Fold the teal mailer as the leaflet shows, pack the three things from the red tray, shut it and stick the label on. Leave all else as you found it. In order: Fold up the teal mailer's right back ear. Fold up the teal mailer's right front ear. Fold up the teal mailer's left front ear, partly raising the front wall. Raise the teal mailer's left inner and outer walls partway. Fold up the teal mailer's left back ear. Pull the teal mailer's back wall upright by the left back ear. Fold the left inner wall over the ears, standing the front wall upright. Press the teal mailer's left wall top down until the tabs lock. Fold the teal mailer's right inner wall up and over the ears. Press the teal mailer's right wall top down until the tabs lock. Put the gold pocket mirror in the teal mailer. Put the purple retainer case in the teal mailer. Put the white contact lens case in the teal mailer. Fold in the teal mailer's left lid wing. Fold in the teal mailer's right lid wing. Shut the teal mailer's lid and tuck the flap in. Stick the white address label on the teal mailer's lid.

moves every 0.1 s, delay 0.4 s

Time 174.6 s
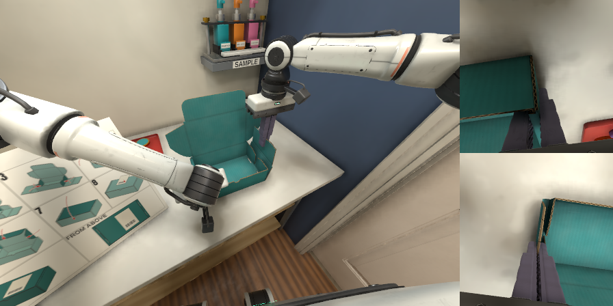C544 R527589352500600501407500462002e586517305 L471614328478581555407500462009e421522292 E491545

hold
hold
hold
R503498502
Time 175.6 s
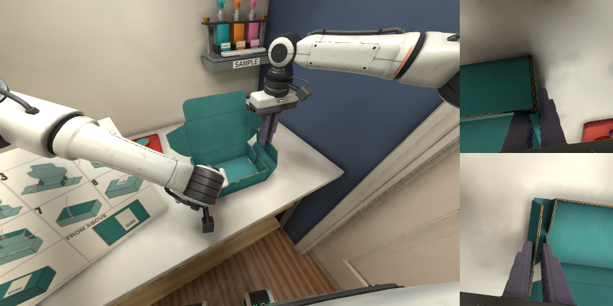C544 R533584354499600500407500463014e591516303 L472614328478581555407500462009e421522292 E491545

R512542504498500505500
R494537498498500505500
R482526493498500504500
R477514492499500504500
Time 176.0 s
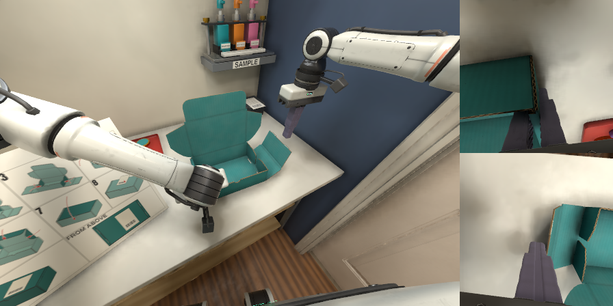C544 R554593361493600497408493462000e599523300 L471614328478581555407500462009e421522292 E491545

R477502492499500504500
R480493492498500505540e498496501
R484488494498500506540
R488486496498500506540
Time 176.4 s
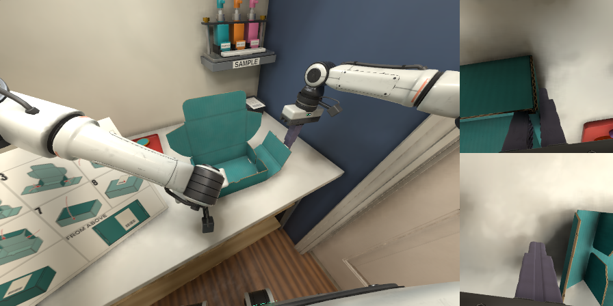C544 R549604359487599494408486463000e600529301 L471614328477581555407500462009e421522292 E491545

R490488496497500507540
R489491496496500508526
R486494495496500508500
R481497493496500508500
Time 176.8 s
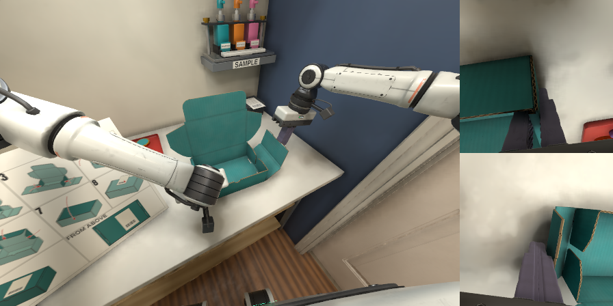C544 R541600355478597492410477463030e600528301 L471614328477581555407500462009e421522292 E491545

R477500491497500507500
R476504491498500505500
R480509493500500501500
R485512494501500497500e493498504
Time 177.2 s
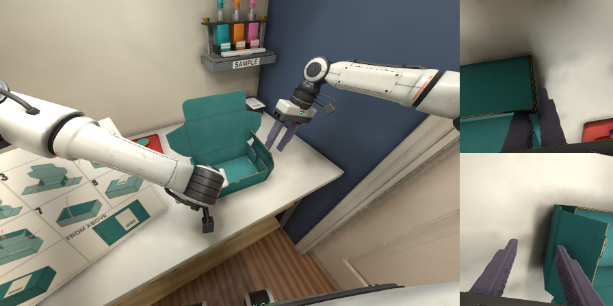C544 R535597353468594487413466464056e600530301 L471614328477581555407500462009e421522292 E491545

R482510493502500494500e488492506
R479507492503500493500
R487504495502500495500
hold
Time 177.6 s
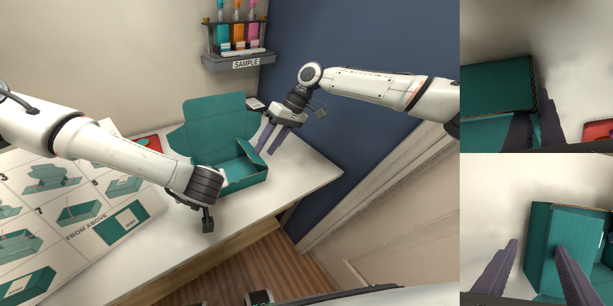C544 R526599350464592486415461465055e598530302 L471614328477581555407500462009e421522292 E491545

R500502501
hold
hold
R497507501509502498500 L500504500500501500521
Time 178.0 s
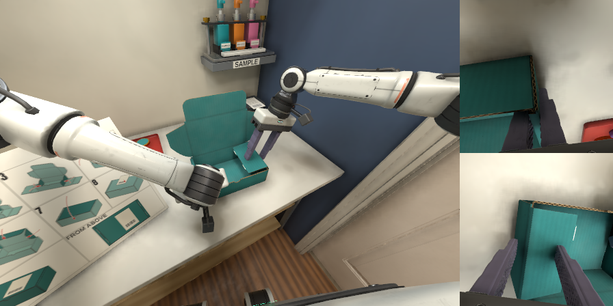C544 R520601347471595489412469464056e595528304 L472613328478581555407500462009e421522292 E491545

R495511501519505497488 L500501500
R498513501523505497500
R501514501523504497476 L501499501500500500500
R503514501522503498500
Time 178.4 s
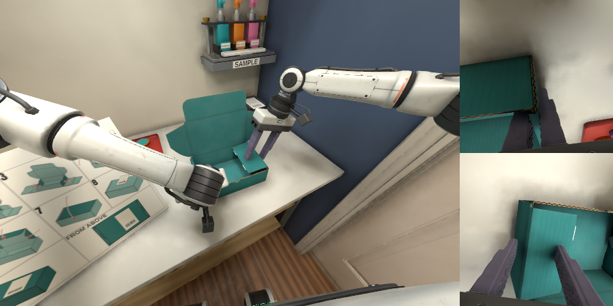C544 R520601347471595491412470464056e596527303 L471613328478581555407500462009e421522292 E491545

R503514501522502499500 L500497500
R505514502522501499500 L500483500
R506510503520501500475 L500467500
R507505505512501500500e506507497 L500461500
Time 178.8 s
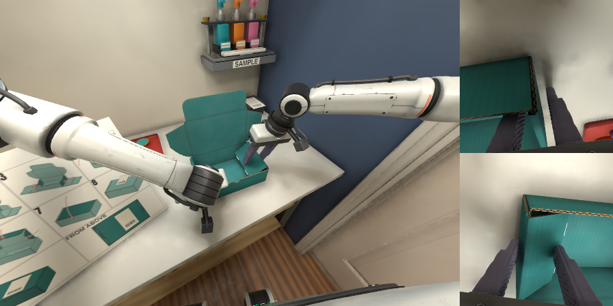C545 R519607347476594526408487463033e602525299 L472613327478581554407500463030e421522292 E491545

R505504505504500500500 L501462500499500500470
R506504506 L501469501496500498500
R506504505 L503476503492500497500
R505503504500500499497 L508483505487499495500
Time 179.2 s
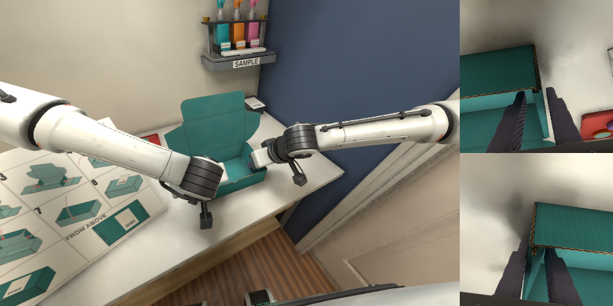C545 R521611348477581554407499462010e606530297 L471603327478581555407500463030e418514289 E491545

R504504504 L514487508482499493500
R503506503 L518491509479500491500
R503508503 L519494509480500491500
R503512503 L512497506488500495500
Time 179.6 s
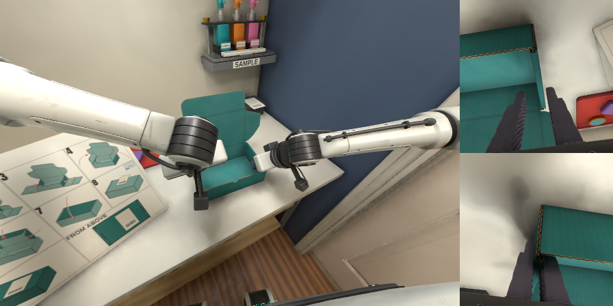C544 R523611349477581555408500462008e607530296 L473590328481586547407500463017e415510286 E491545

R503514503
R503515503
R503515503499501500500
hold
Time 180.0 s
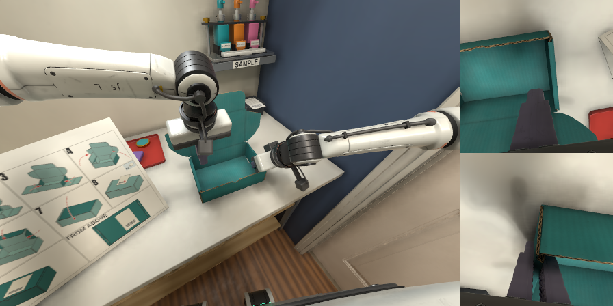C544 R523611349477581555408500461008e607530297 L480586331492598520408500462000e417514289 E491545

hold
hold
hold
L499501504
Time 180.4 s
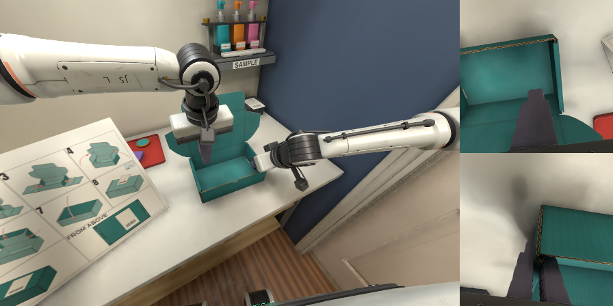C544 R523611349477580555408500462008e607531297 L480586331492598519407500462000e417514289 E491545

L499501505
hold
hold
L519505514500501497500
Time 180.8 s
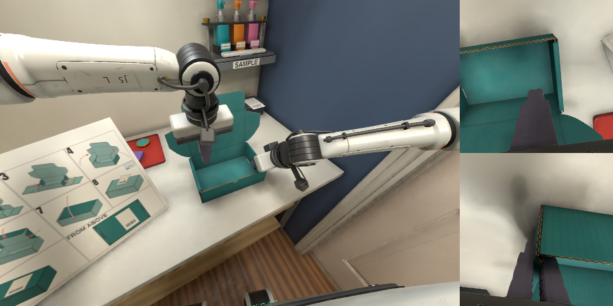C544 R523611349477580555408500462008e607531297 L480586332492598519407500462000e417514289 E491545

L537508527500501494500
L544507532500501492500
L545505533500501490500
L546505533501502488500
